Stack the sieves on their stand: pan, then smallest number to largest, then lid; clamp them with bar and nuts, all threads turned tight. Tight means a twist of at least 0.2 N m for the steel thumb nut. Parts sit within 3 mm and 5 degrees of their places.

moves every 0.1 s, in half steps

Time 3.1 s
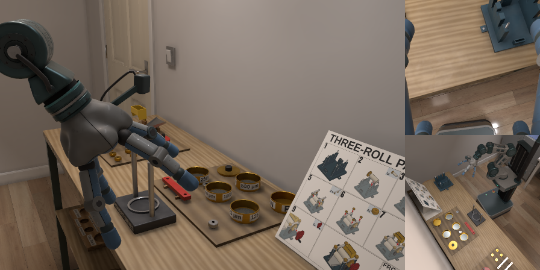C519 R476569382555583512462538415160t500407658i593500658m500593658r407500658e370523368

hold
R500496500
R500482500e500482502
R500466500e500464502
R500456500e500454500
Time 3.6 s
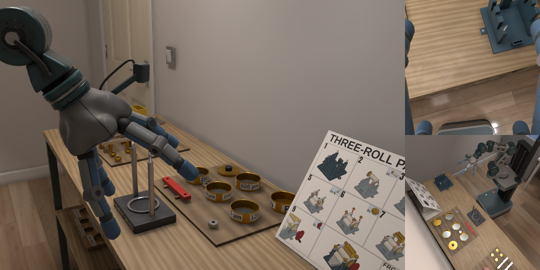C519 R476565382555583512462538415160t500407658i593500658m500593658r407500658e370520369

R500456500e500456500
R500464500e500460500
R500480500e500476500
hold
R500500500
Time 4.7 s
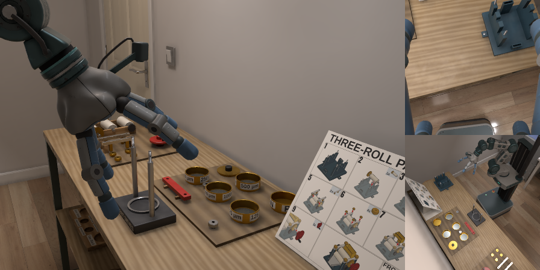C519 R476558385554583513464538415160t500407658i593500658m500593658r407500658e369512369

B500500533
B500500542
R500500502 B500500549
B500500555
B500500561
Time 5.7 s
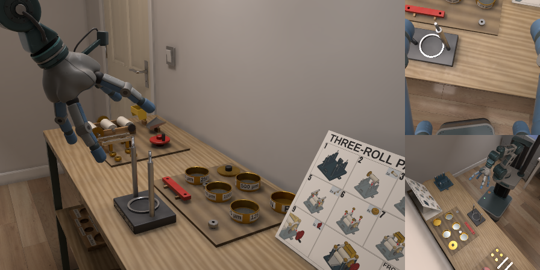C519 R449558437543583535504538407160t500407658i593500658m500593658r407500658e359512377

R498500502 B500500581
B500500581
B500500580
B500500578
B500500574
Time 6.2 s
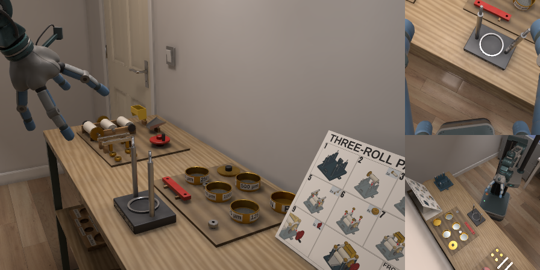C519 R421558461532583546529538412160t500407658i593500658m500593658r407500658e351512379

B500500570
R502498498 B500500565
B500500559
B500500552
B500500544
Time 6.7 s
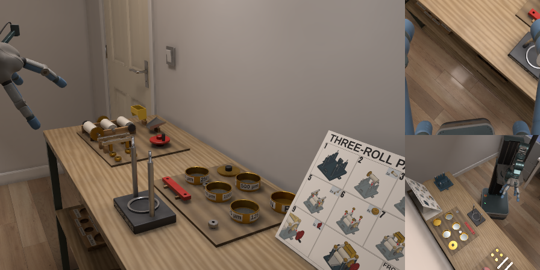C519 R392558476520583552550537422160t500407658i593500658m500593658r407500658e344512379

B500500536
B500500528
R502500500 B500500520
B500500511
R502500498 B503500504
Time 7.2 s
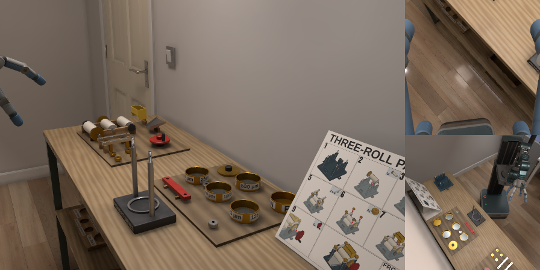C519 R377558480513583554559537428160t500407658i593500658m500593658r407500658e342512378

B513500505
R502502502 B526500512
B540501520
B550501525
R497500504 B556501527
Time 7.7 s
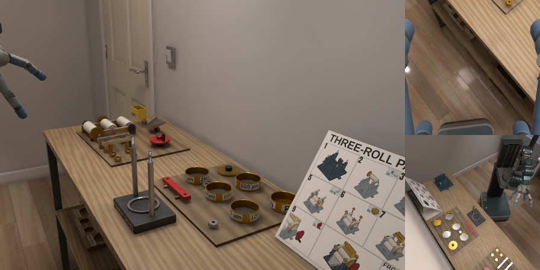C519 R371558498510583555563538432160t500407658i593500658m500593658r407500658e341512395

B558501528
B556501528
B549501524
B539501519
R503498496 B526501512
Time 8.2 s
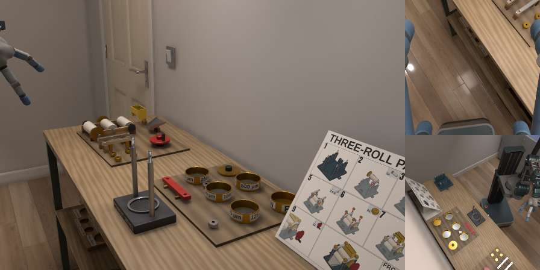C519 R359558526505583556569537438160t500407658i593500658m500593658r407500658e338512422

B512500504
B504500495
B503500487
B505500478
R502502502 B508500470
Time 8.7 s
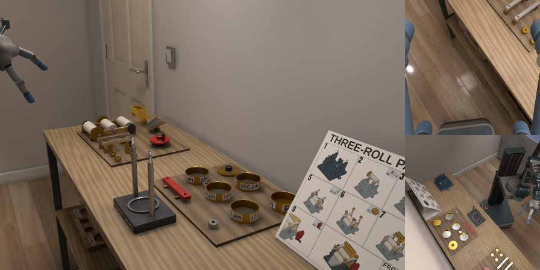C519 R361558532506583556568537436160t500407658i593500658m500593658r407500658e339512426

B510500462
B512500454
B514499447
R502500500 B516499441
B518499436
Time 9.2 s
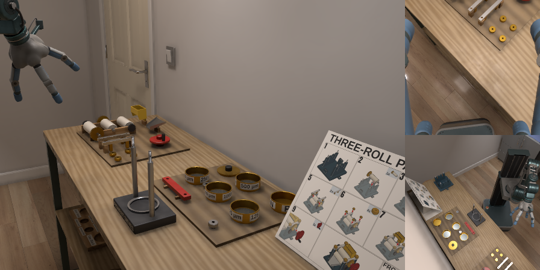C519 R386558534516583554555538425160t500407658i593500658m500593658r407500658e344512435

B520499431
B521499425
B521498422
B522498420
B523498420
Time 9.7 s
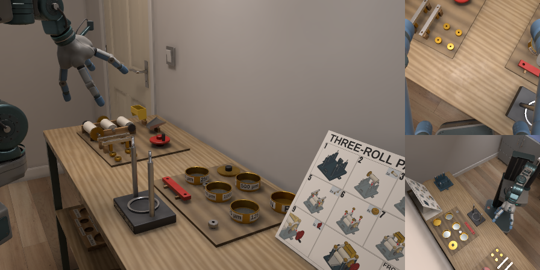C519 R424558529531583547531538413160t500407658i593500658m500593658r407500658e356512446

B523498420
B522498420
R500500498 B521498422
B521498426
B520498430
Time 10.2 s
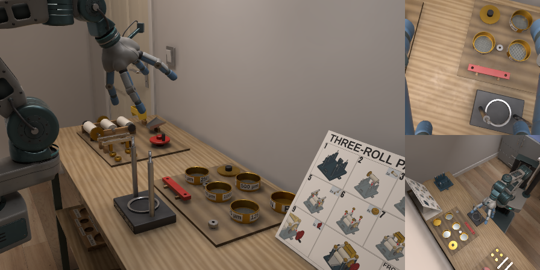C519 R457558515542583536506538408160t500407658i593500658m500593658r407500658e370512454

B519499434
B517499439
B515499445
B513499451
B512499459
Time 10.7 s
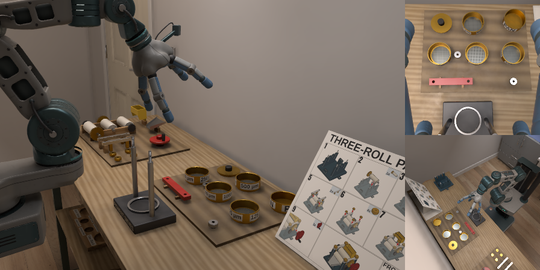C519 R484558494550583525483538409160t500407658i593500658m500593658r407500658e383512456

B510499467
R500500502 B507499476
B504499484
R498498502
hold
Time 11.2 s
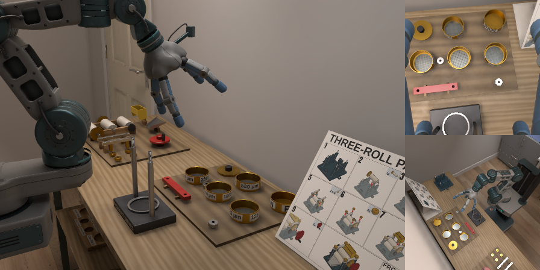C519 R491558486552583520475538411160t500407658i593500658m500593658r407500658e387512457

hold
hold
R514524502498500500500t500503500i497500500m500497500r503500500 B500500500
R530550503496500499500t500512500i488500500m500488500r512500500
R548572504496500499500t500512500
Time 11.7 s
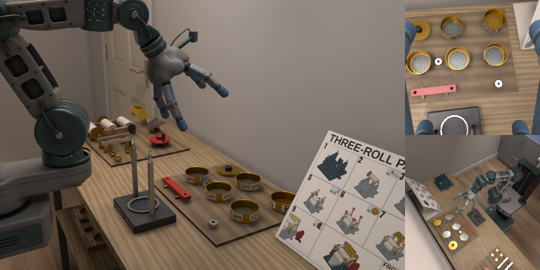C519 R494563487552583519475536410159t500411658i589500658m500589658r411500658e390510458

R560584506496500499500t500511500i489500500m500489500r511500500
R568588506496500499500t500511499i490500499m500490499r510500499
R574584507496500499500t500511500i489500500m500489500r511500500
R581578504498500500500t500511500i489500500m500489500r511500500
R585574503500500502500t500505500i495500500m500495500r505500500
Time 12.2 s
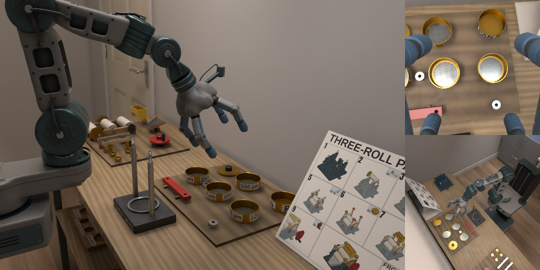C519 R512584488551584517475533409122t500430658i572500658m500572658r428500658e413504462

R589570503502498502500t500504500i496500500m500496500r504500500
R590568506504498503500t500501500i500500499m500499500r501500500
R591566504504498503500t500507500i489500500m500489500r511500500
R593566504504498503500t500501500i497500500m500497500r503500500
R593566504504498503500t500507500i489500500m500490500r510500500
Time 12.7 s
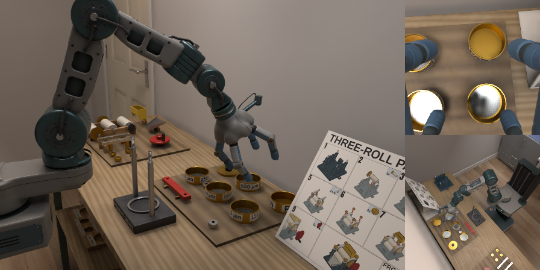C519 R536603489547586519475533409108t500437658i564500658m500564658r436500658e444509465

R589564503504498503500t500497500i502500500m500502500r498500500
R581558502502498502500
R568548504502498502500t500496500
R550534503
R532522502
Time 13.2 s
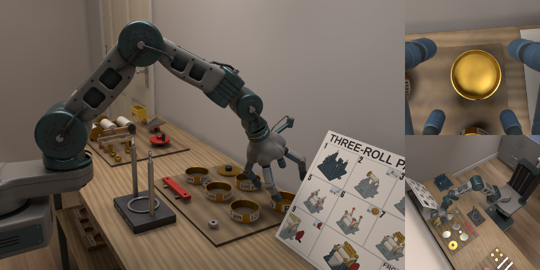C519 R555617490543588520475533409111t500434658i565500658m500565658r435500658e466522465

R516510501502500498500
hold
hold
hold
R506514501494500511500t500505500i495500500m500496500r504500500
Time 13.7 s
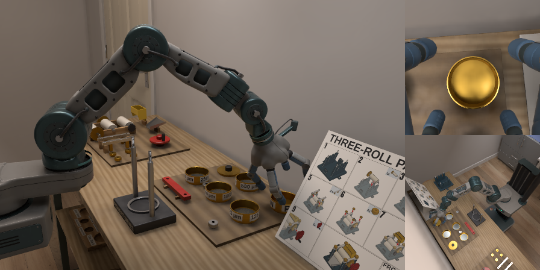C519 R557618491544587521475534409112t500434658i565500658m500565658r435500658e467524465

R510530504488500524500
R511542504487500530500
R510544504487500528500t500505500i495500500m500496500r504500500
R506538499488500524500t500505500i495500500m500496500r504500500
R504532503491500519500t500505500i495500500m500496500r504500500
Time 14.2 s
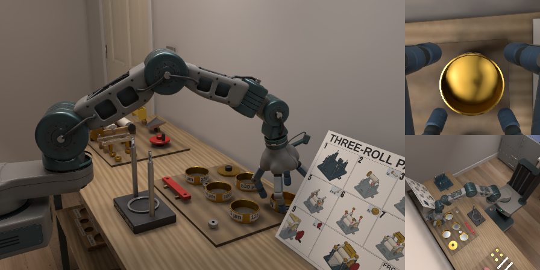C519 R558628491522597511469517406099t500442658i559500658m500560658r440500658e478539469

R502522502494500511500t500505500i495500500m500495500r505500500
R500514500t500505500i495500500m500495500r505500500
R500506500t500505500i495500500m500495500r505500500
Rt500505500i495500500m500495500r505500500
Rt500505500i495500500m500495500r505500500
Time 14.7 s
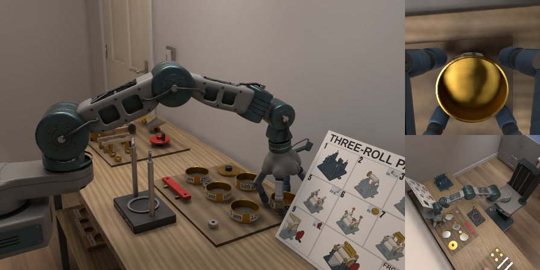C519 R558631491517598508469513406085t500449658i552500658m500554658r447500658e481545470

Rt500505500i495500500m500495500r505500500
Rt500502500i495500500m500495500r505500500
Rt500499500i495500500m500494500r506500500
Rt500504499i495500499m500495499r505500499
Rt500511498i487500497m500487497r514500497
R500492500t500517496i478500494m500478494r522500494
R500480500t500517496i475500493m500475493r525500493
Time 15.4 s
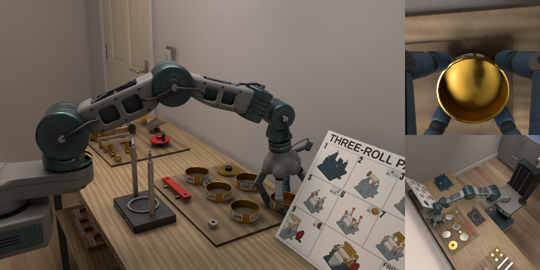C519 R558631491517598508469513406076t500454657i547500658m500549658r452500658e480545470

R500464500
R500452500
R500450500
R500456498
R500474498
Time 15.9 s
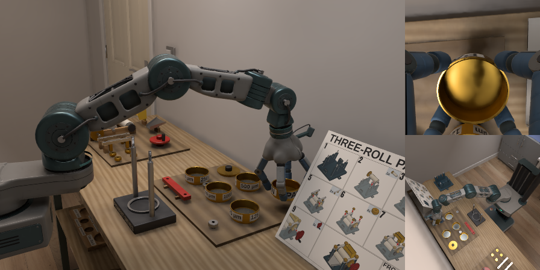C519 R558621491517598508469513406075t500454657i547500657m500549658r452500658e479541469

R500490500
hold
hold
R480482499501500496500
R456462496502500490500
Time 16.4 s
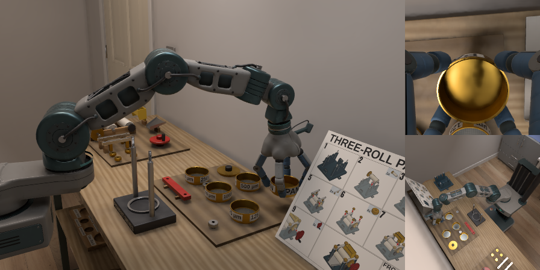C519 R557618491518598508469514406075t500454657i547500657m500549658r452500658e477538469

R432442496502500486500
R417434496503498484500
R414430493503498484500
R412430493502498486500
R412430495502498486500
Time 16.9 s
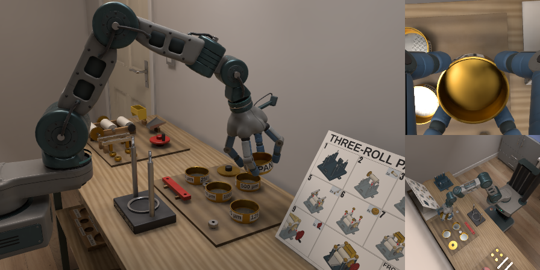C519 R537601490533594512473521406075t500454657i546500657m500549658r452500658e451512467

R412430495500500486500
R412430495500500486500
R412432495502498486500
R412436495502498488500e379490475
R408440494499498492500
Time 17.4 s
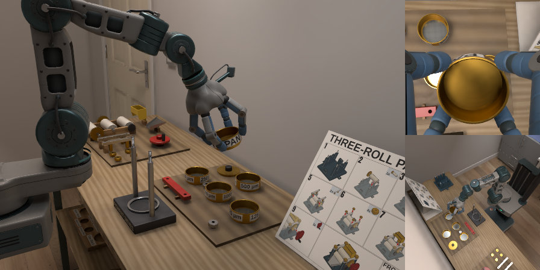C519 R512581488547587514478527406075t500454657i546500657m500549658r452500658e417504462

R404448493
R399458495495498503500
R395468494495498507500
R394476494494500513500
R391484495493500517500
